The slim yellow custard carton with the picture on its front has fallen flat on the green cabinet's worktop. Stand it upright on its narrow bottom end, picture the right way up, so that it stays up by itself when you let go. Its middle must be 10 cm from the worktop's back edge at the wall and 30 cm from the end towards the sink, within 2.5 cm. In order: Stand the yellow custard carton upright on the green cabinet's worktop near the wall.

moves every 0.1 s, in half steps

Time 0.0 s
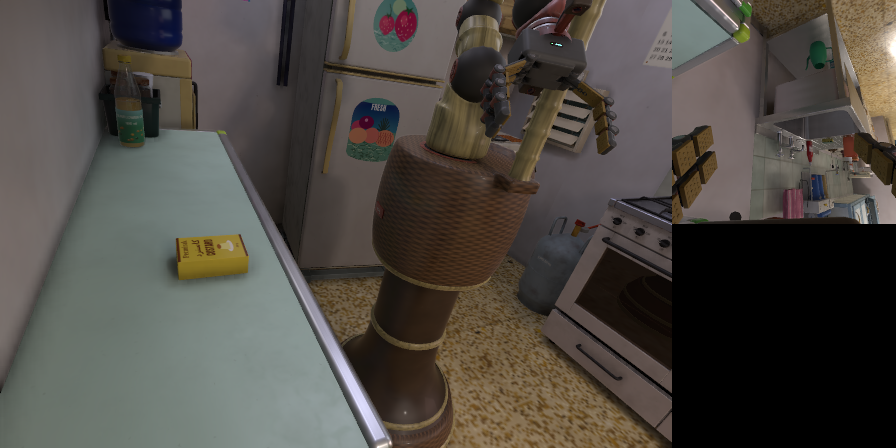C527 R571517365490559420599502490132e588423509

R502496503
R502500503
R501506502e499508498
R501514502e499518498
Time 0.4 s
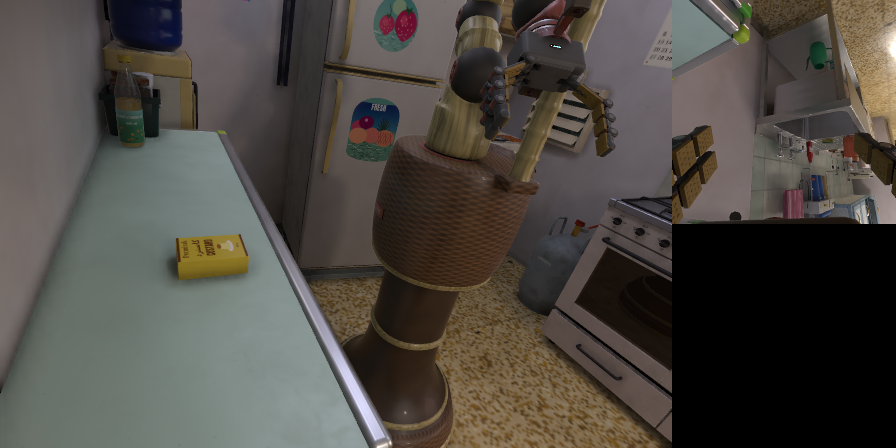C527 R571518365490560420599502490132e588423509

R501520502e500526500
R501528504e500532500
R501536504e500540500
R501544504e499548498
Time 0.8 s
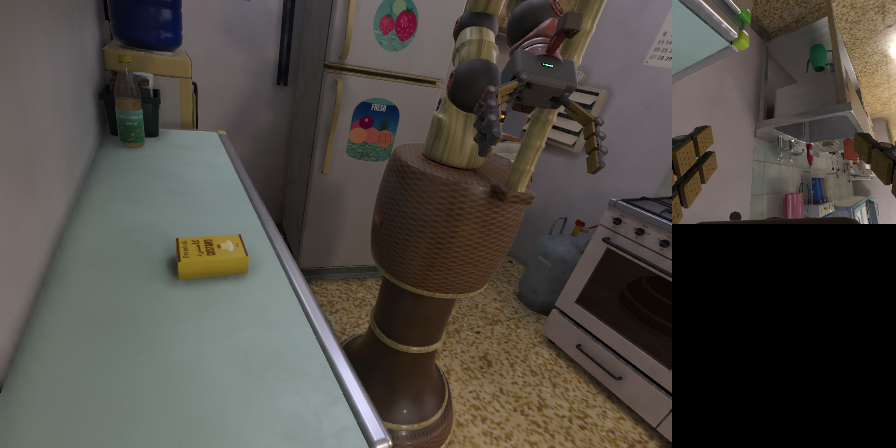C527 R571525365491560420599502490132e588430509

R501552502e499556498
R501552502e499556498
R502552503e499556498
R502544503e500550500
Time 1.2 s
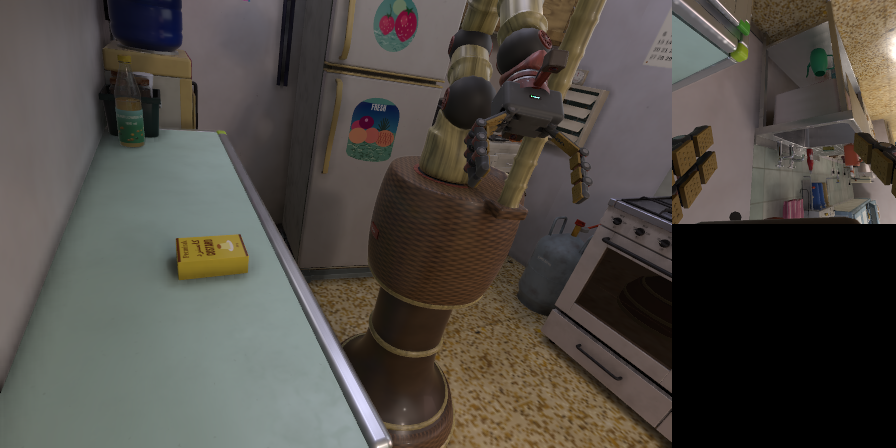C527 R571536365491560420599502490132e588441509

R502542503e499546498
R501540502e499544498
R501544502e501546497
R501542502e499544498
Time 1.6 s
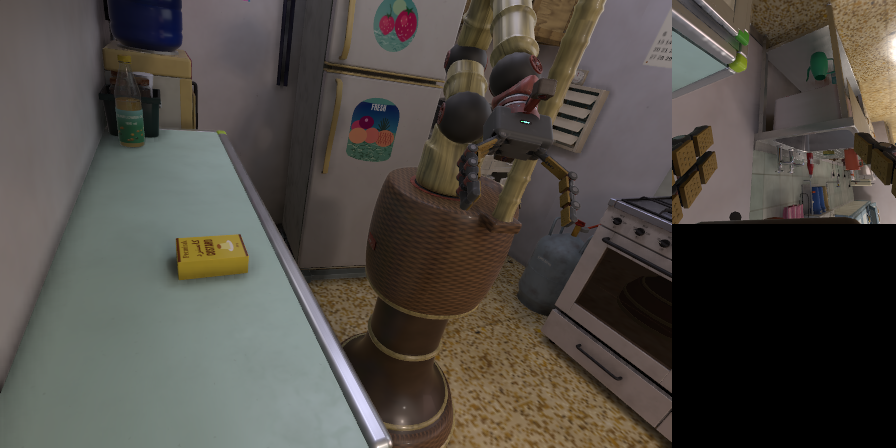C527 R571546365491560420599502490132e588450509

R499540503e499542498
R501538504e500540500
R502538503e499542498
R502538503e499542498
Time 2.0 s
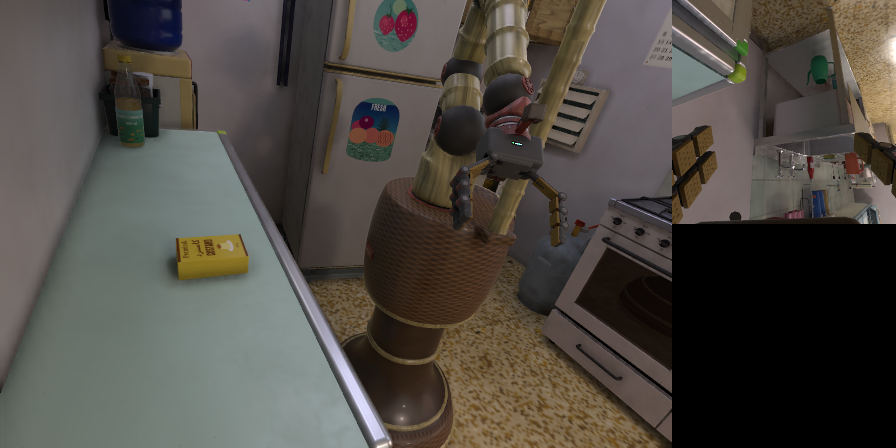C527 R571553365491560420599502490132e588458509

R501538502e499542498
R501540502e499542498
R501538502e499542498
R501538502e499542498
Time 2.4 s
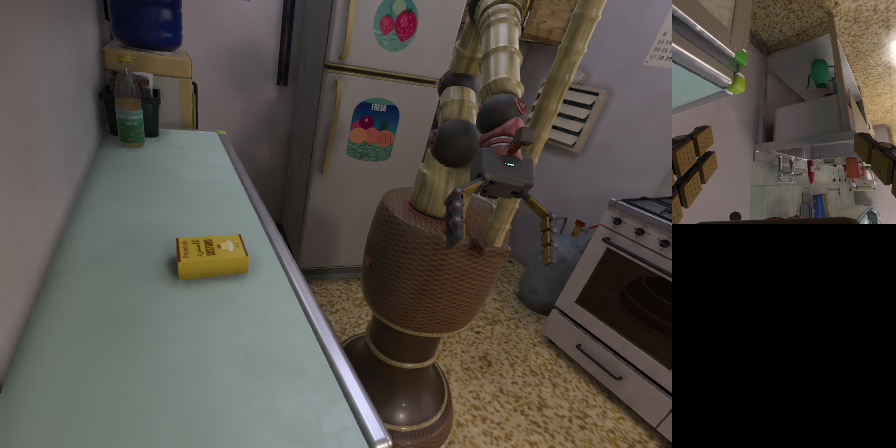C527 R571562365491560420599502490132e588467509

R499536503e500540500
R501538504e500540500
R502538503e500540500
R501538502e499540498
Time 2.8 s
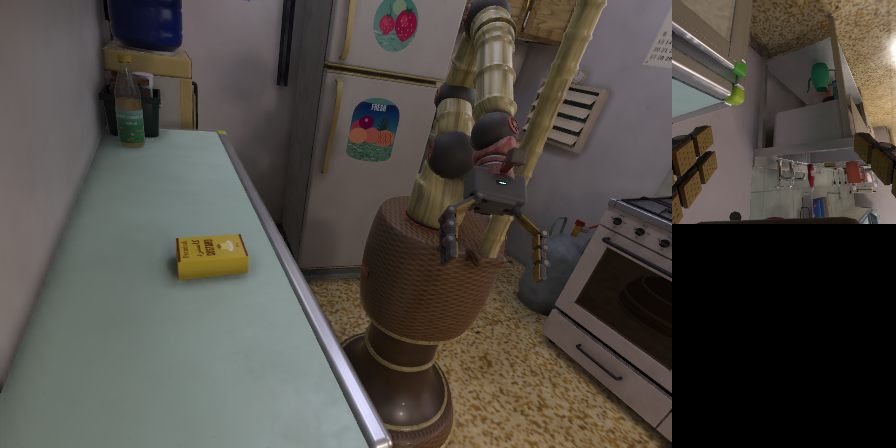C527 R571570365491560420599502490132e588475509

R501534502e499538498
R501532502e499534498
R501530502e500534500
R501532502e499536498
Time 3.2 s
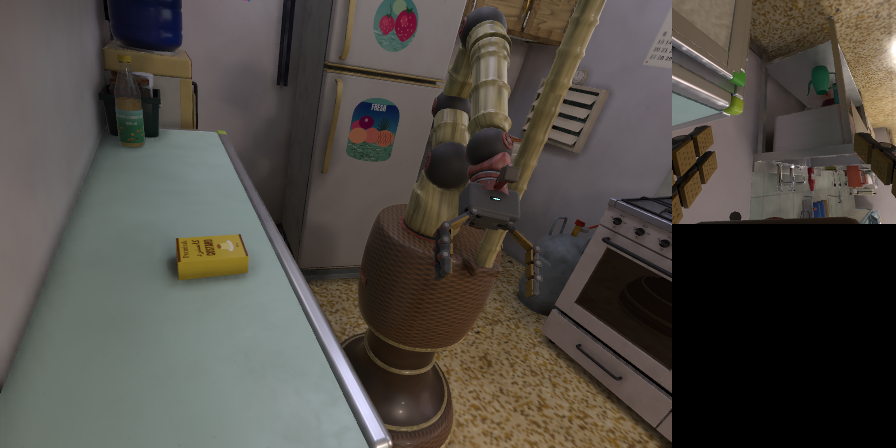C527 R571578365491560420599502490132e588482509

R501532502e500536500
R502530503e500534500
R499528503e500532500
R499528503e500532500
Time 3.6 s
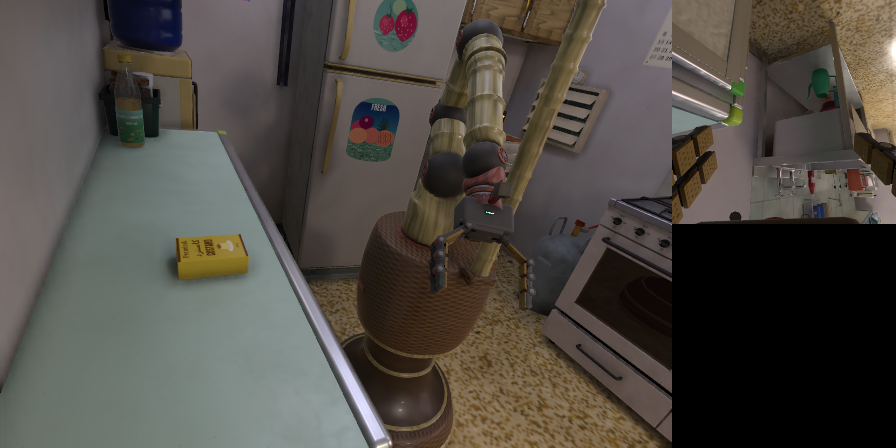C527 R571584365491560420599502490132e588489509

R501530502e499532498
R501530502e499532498
R501530502e499532498
R501528502e500532500
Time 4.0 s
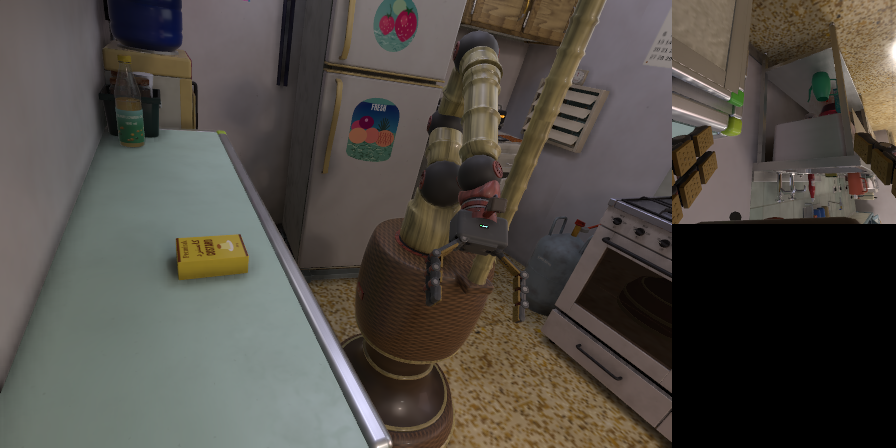C527 R571591365491560420599502490132e588496509

R502528503e498532501
R502526503e498530501
R501522502e500526500
R501514502e499518498
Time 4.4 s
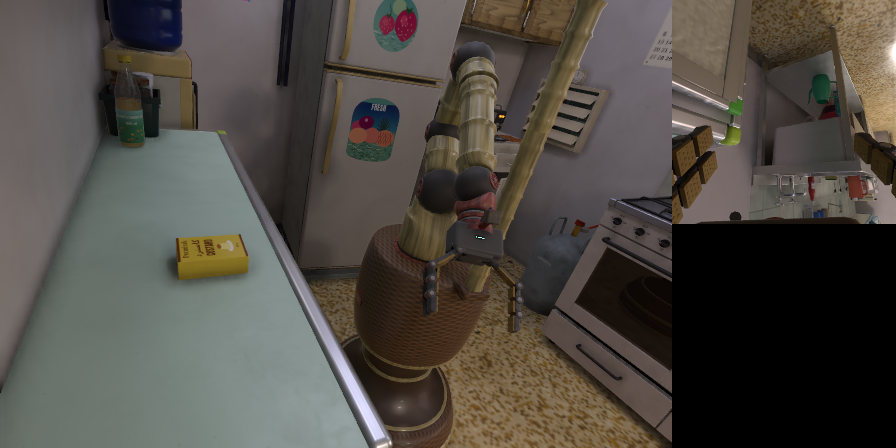C527 R571597365491559420599502490132e588502509

R501506502e499510498
hold
hold
R488494508503494501482
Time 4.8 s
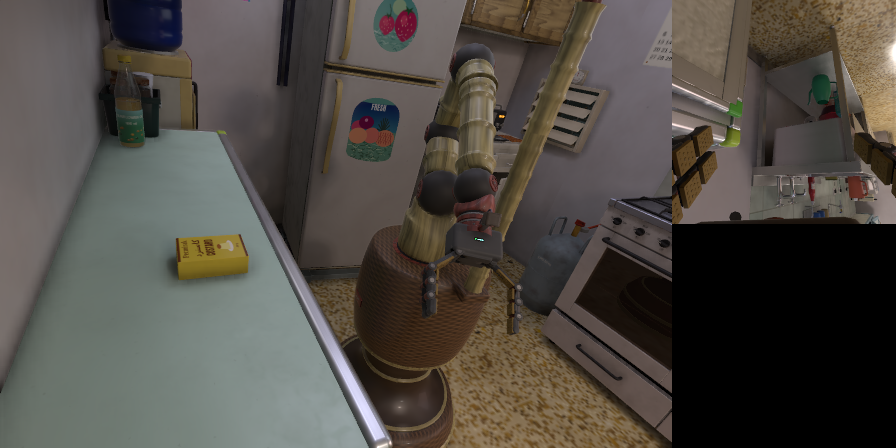C527 R571597365491560420599502490132e588503509

R474488515507486500500
R455480523510478500500
R445476530513472501500
R435476529513466505500e536512471
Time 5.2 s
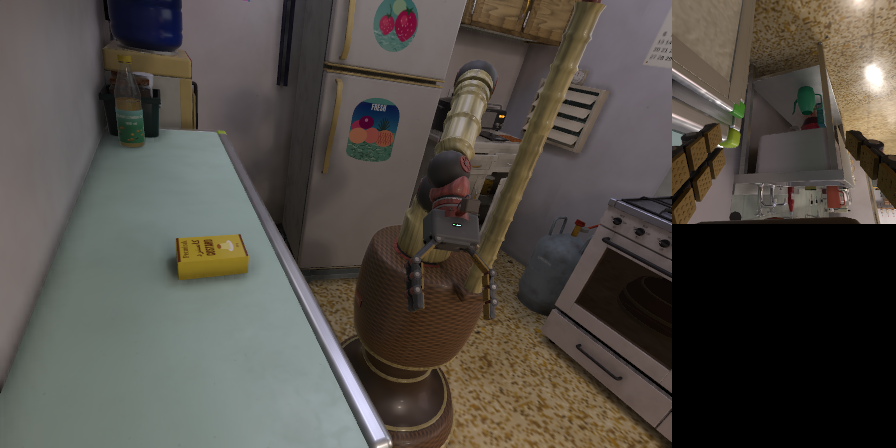C527 R562593370503565424600503507116e595512513

R431478530513464508500e520488448
R429480527511464509500
R429482527510464510500
R428484525509464513500
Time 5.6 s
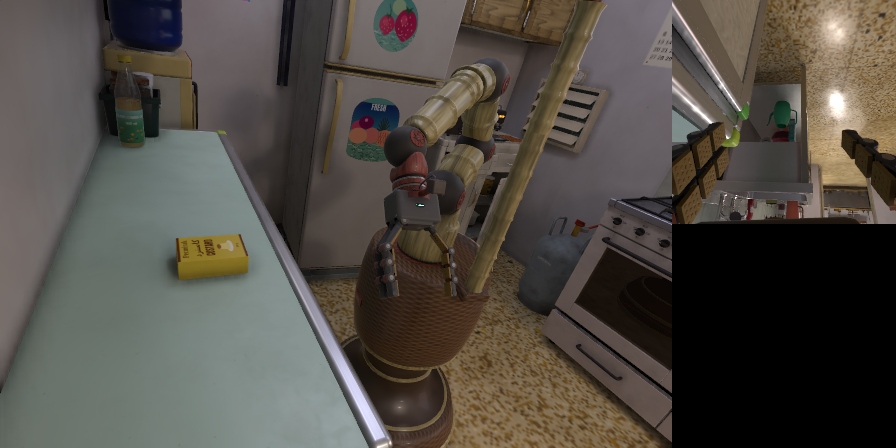C527 R547590375518571432594509533114e597510502

R426486523507464514500
R427488521507464514500
R426488519505464514500
R425490517503464512500
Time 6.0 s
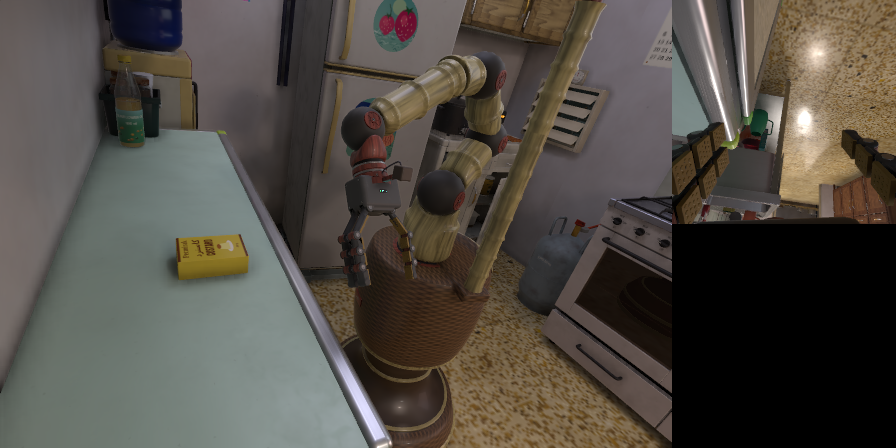C527 R532588378527576440581515556114e589507489

R425490517503464512500
R426492519503464512500e431502445
R426492519502464511500e429508449
R426492519502462511500e425510450
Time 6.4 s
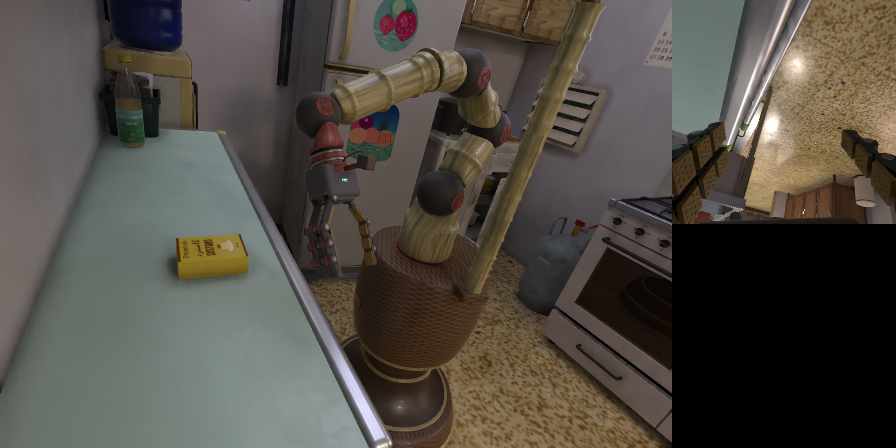C527 R516587382535579450562519576114e575507478

R426492519504462509500e421510452
R427494521505462507500
R428498522506464505500
R426496523506462508500
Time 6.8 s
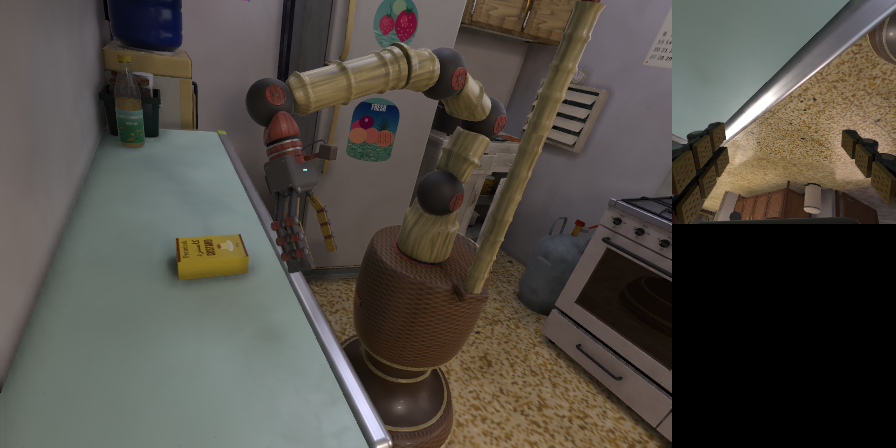C527 R501586386543583464539519590114e559509468

R426496523506462508500
R425498522508462509500
R424500520508464509500
R424502520508464512500
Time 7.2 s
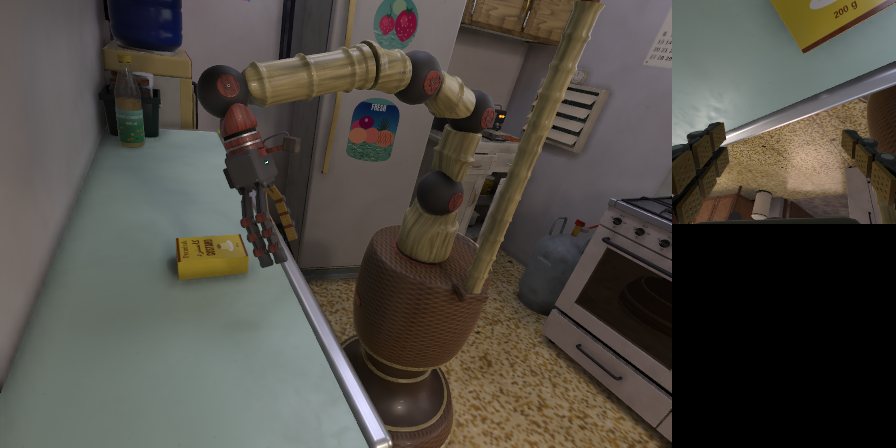C527 R485587390546587480513516598114e544513460

R424502523508464512500
R425502525509464513500
R424502523509464513500e439536460
R424504520508464516500e444538461
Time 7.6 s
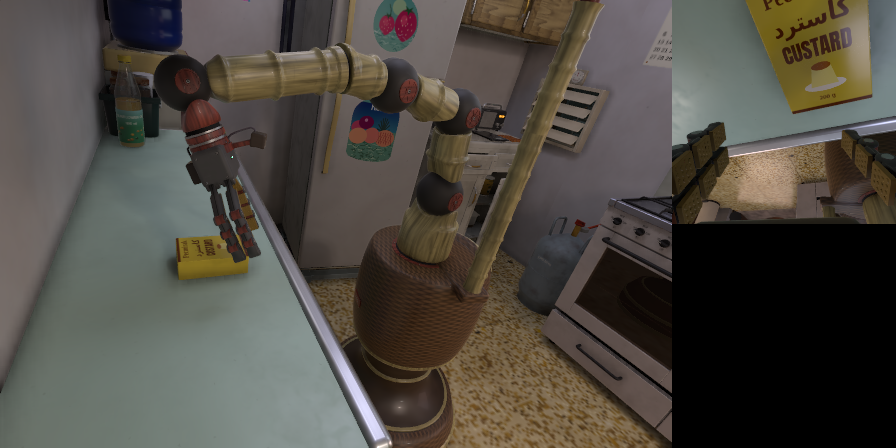C527 R471588394542590495490511599114e532518453

R423506519508466516500e449538464
R429506517507468517500e457532469
R436504517507472517500e465528473
R454504514505478514500
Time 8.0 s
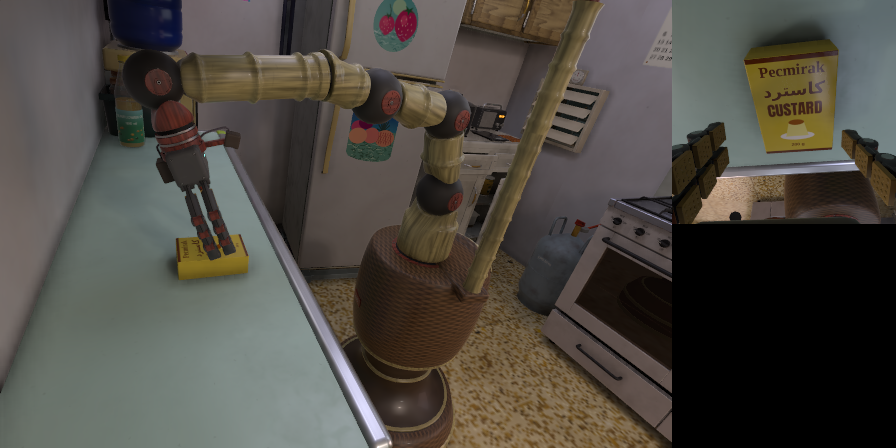C527 R455590397531595509465502594114e523524447

R468500510504486509500
R485498506502492506500
hold
hold
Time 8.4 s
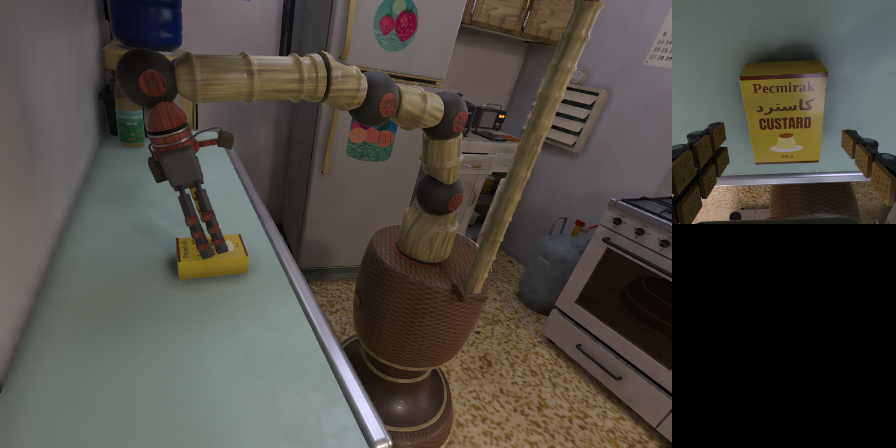C527 R452590398528595512460500592114e522525446

hold
hold
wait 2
R503494505
hold
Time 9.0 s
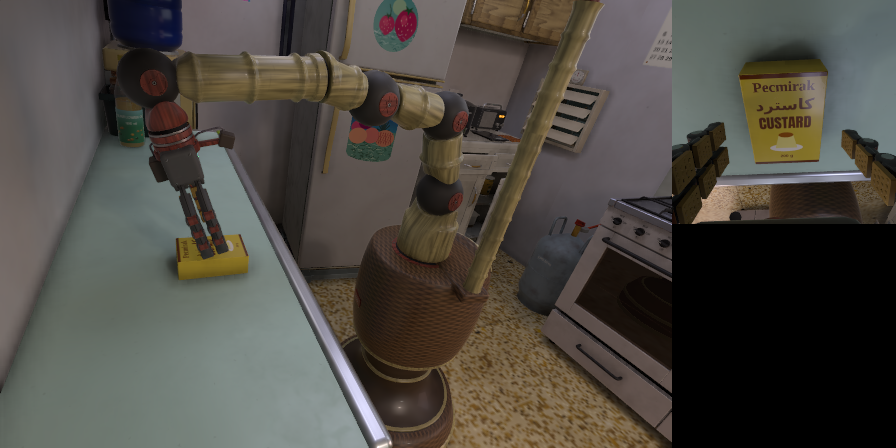C527 R452590398528595512460500592114e522525446

R503494505
hold
hold
R501504504503500493500
R499512506507500488500
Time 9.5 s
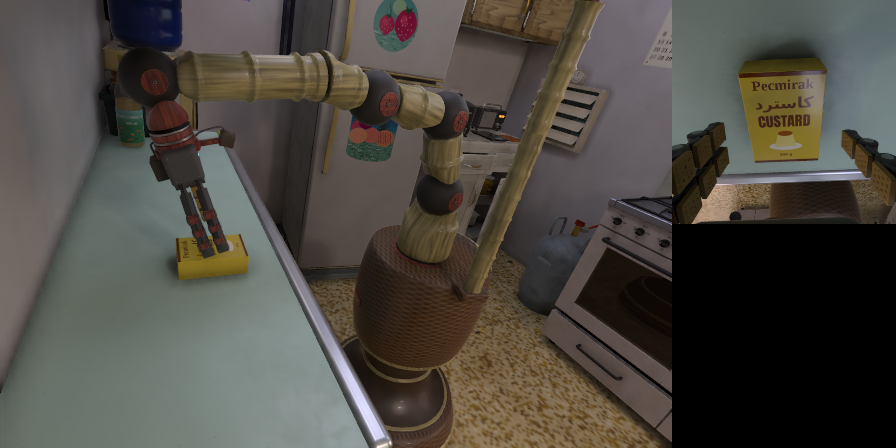C527 R452590398529595512460500592114e522525446

R496522505508500483500
R498522504508500483500
R502522506506500484500
R503522505505500487480
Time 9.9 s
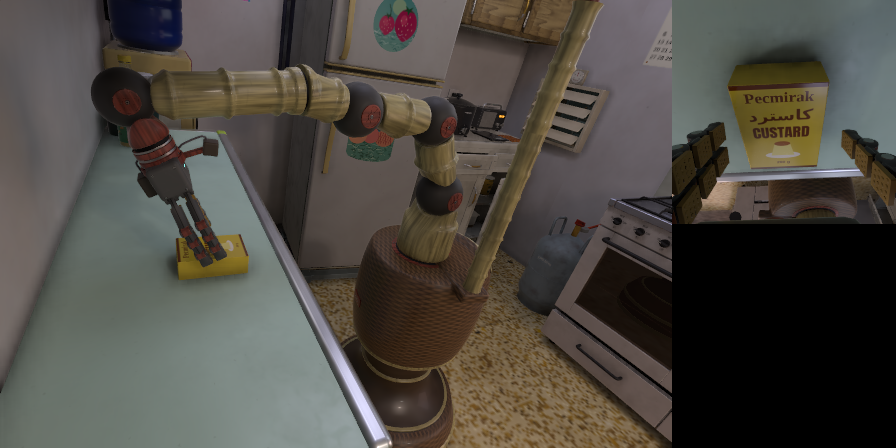C527 R451594399538591517460500592114e514532442

R503520505505500487500
R502518503505500489500
hold
R504502502
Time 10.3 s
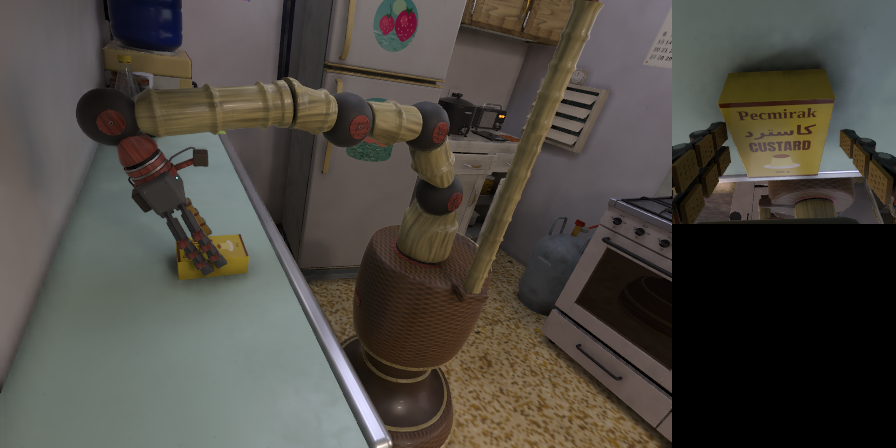C527 R451599399546587520460500592111e510537440

R504494502
R504496502500500500481
hold
hold
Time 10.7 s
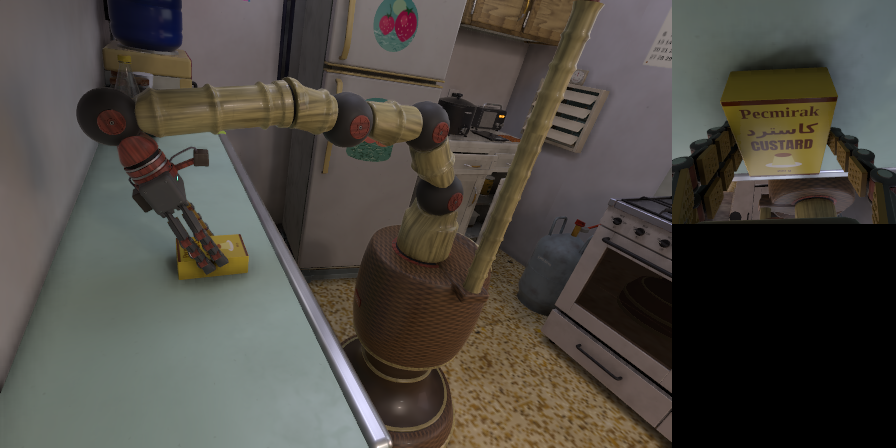C527 R452599399546587520460500592085e510537440

hold
hold
hold
R503482493505500507500
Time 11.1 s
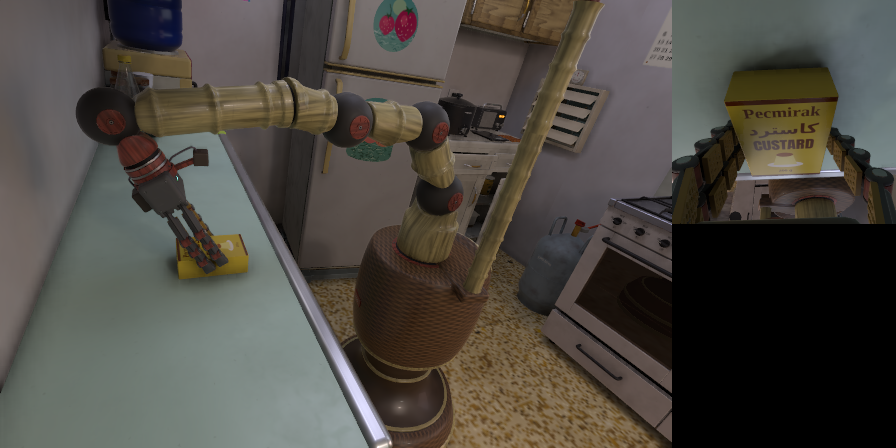C527 R452599399546587520460500592083e510537440

R505464479507498514500
R509444460512496525500
R511436452517496532500
R509442443519496535500
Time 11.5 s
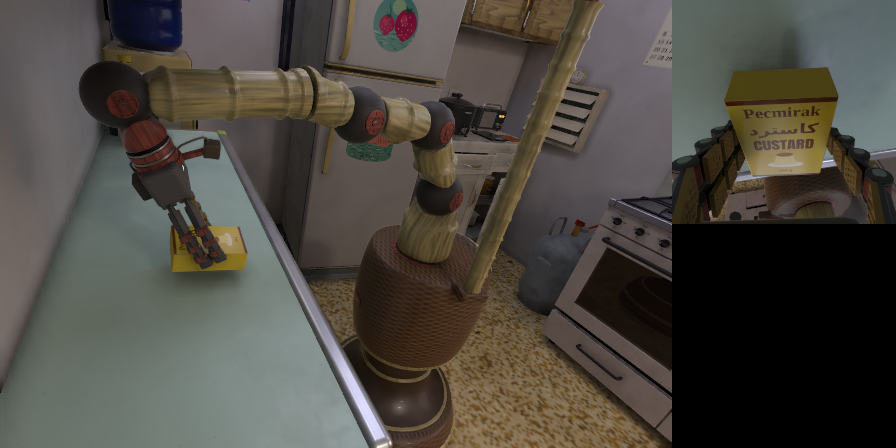C527 R453590392532590528460487591083e515532435

R503454440518496536500
R498466441516496538500
R494472441514496539500
R492476442510496539500
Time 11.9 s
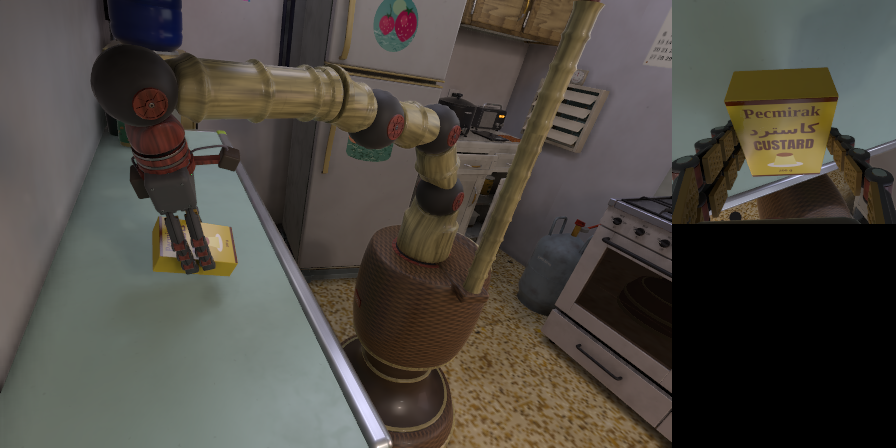C527 R452583379508592539464466587083e522531425

R489480445505496540500
R487482449499496542500
R486484454495496542500
R486484459492496542500
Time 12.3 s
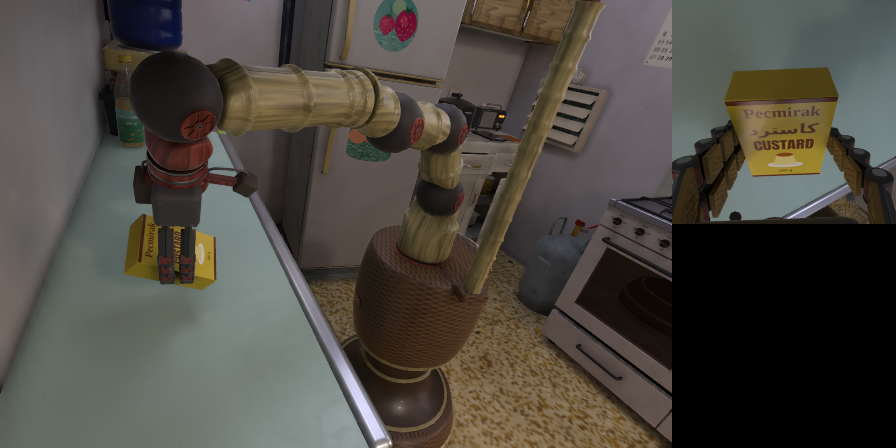C527 R449580367478589540475455586083e530530420

R487484463488496540500
R487486467483496538500
R487488470479494536500
R486488473476494536500
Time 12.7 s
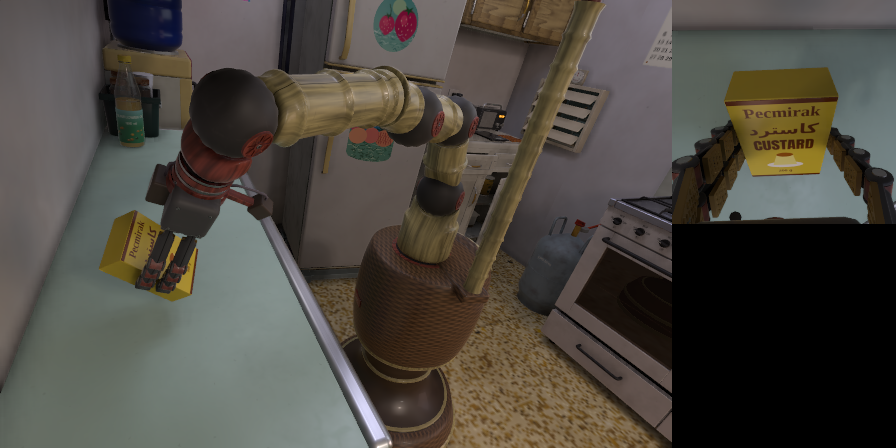C527 R446578360454584529484460590083e539527424

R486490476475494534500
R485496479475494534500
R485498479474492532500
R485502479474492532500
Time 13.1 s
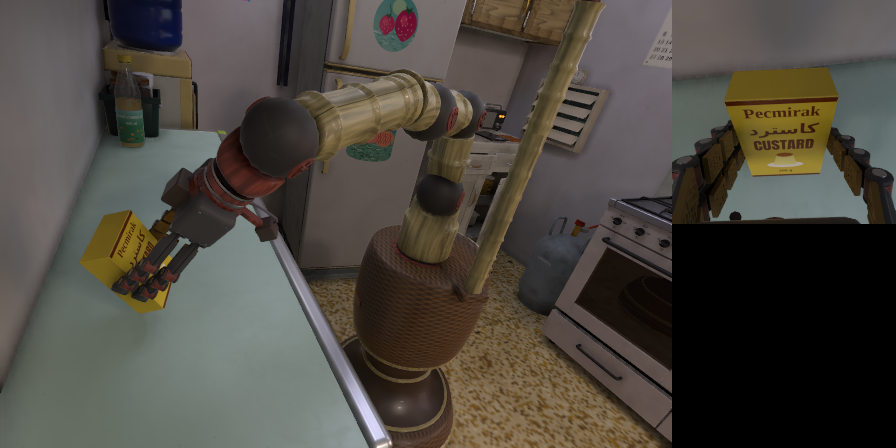C527 R443578355437576515488471595083e547525431

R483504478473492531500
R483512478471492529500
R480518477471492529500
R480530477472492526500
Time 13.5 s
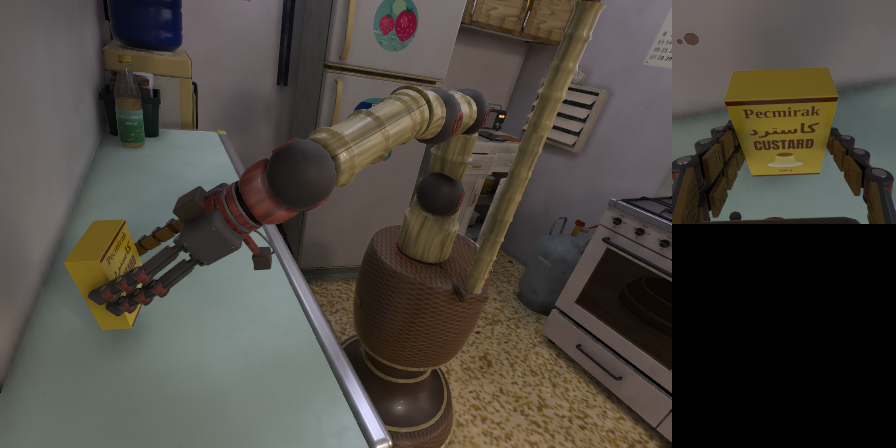C527 R439581349421561496487489599083e552528437

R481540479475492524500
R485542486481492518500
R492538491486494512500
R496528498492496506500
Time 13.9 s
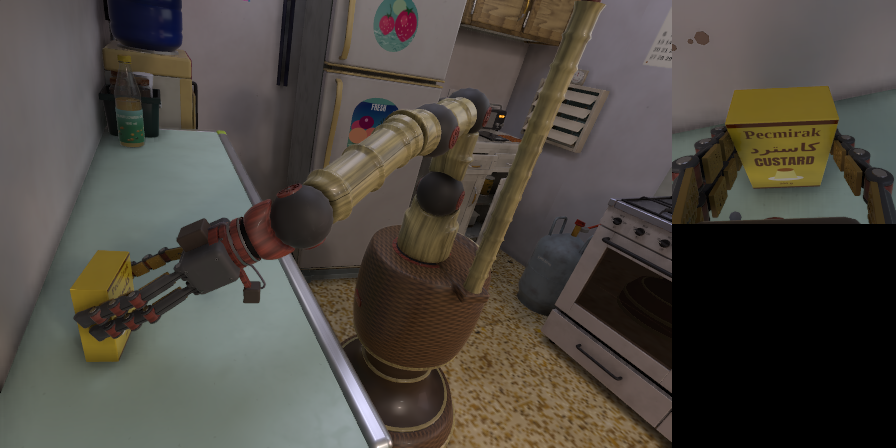C527 R436589345415550486483499599083e554535440

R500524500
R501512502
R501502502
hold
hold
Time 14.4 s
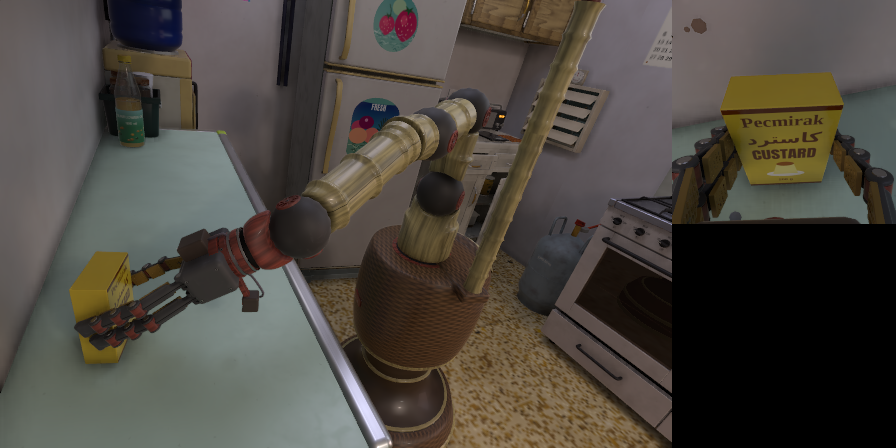C527 R436592345415550485483500598083e554537440

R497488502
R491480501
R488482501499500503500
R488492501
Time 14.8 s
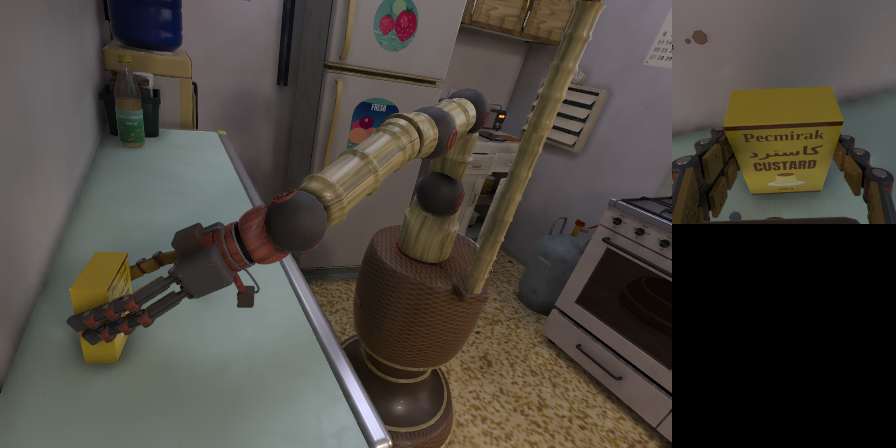C527 R434590345414549485483500599083e553536440

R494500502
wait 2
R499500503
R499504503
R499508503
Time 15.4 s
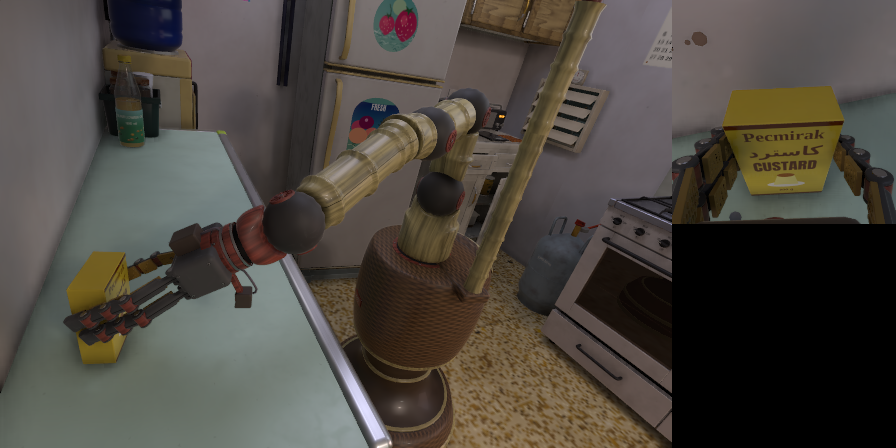C527 R433590345414549485483500598083e552537439

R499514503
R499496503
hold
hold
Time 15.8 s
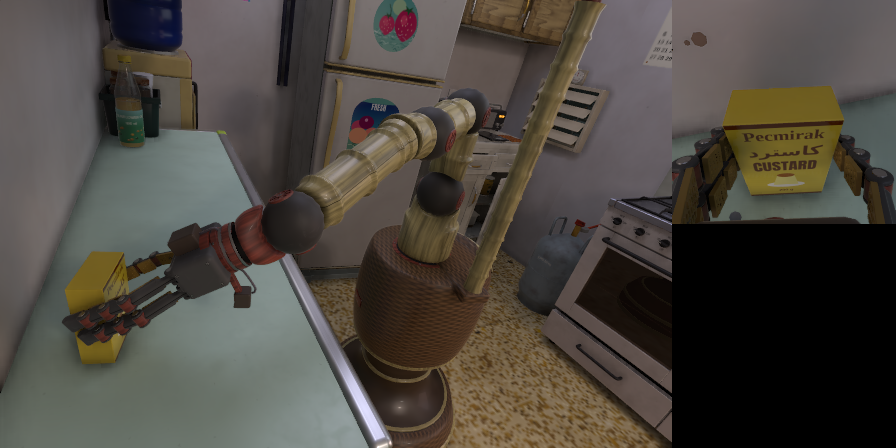C527 R433590345414549485483500598083e552537439

hold
hold
hold
R502496503500500500516
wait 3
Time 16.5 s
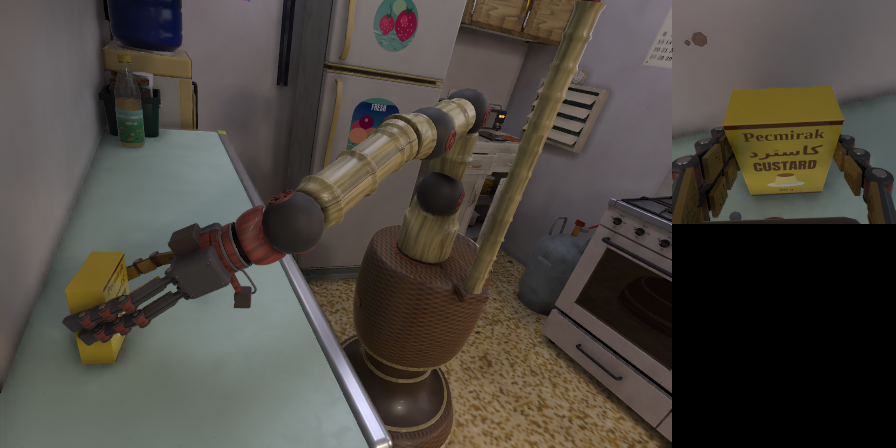C527 R433590345414549485483500598083e552537440

hold
hold
hold
hold
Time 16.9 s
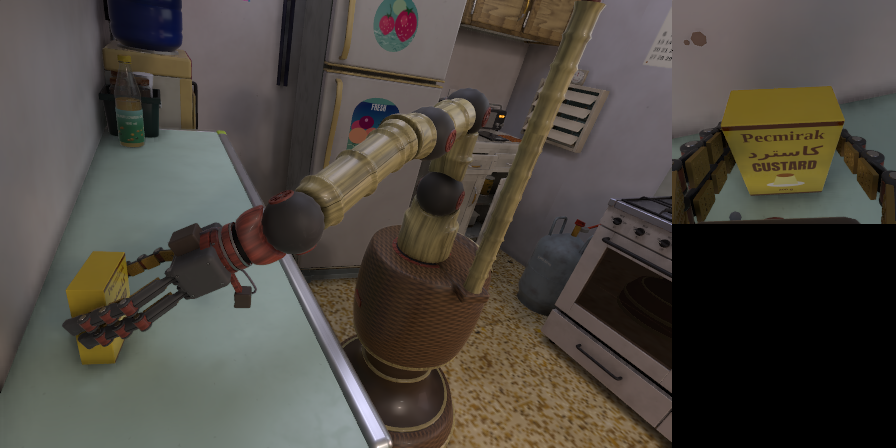C527 R433590345414549485483500598099e552537440

R507494503501500497526
R523492506501500494500
R546484510501500487500
R571472515504500481500
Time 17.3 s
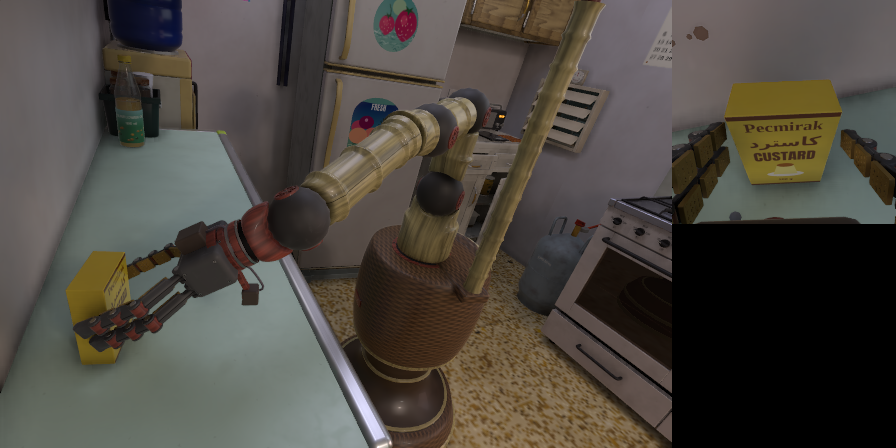C527 R437589345416553485483500598117e554534441

R582462517505502475500
R582456517504502473500
R569458513503502476500
R551464511504500481500
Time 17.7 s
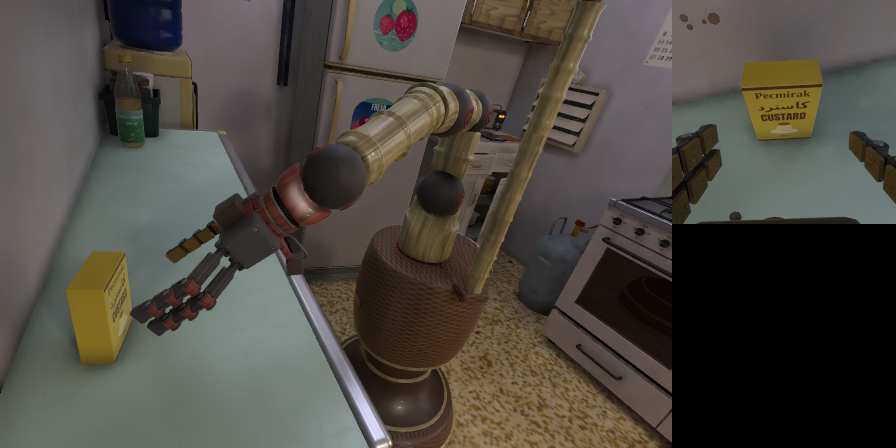C527 R452582348426565487483500599125e560524445

R534474508503500486500
hold
hold
hold
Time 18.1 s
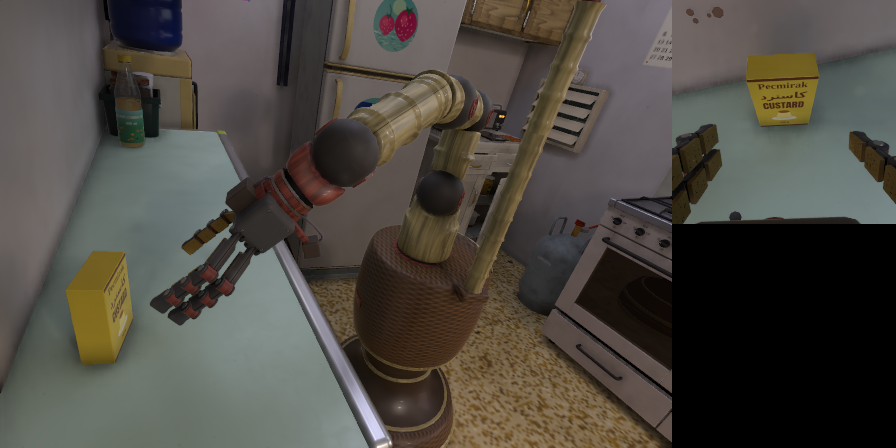C527 R457579349430570488483500598125e561521446

hold
hold
R502494503
R502494503
hold
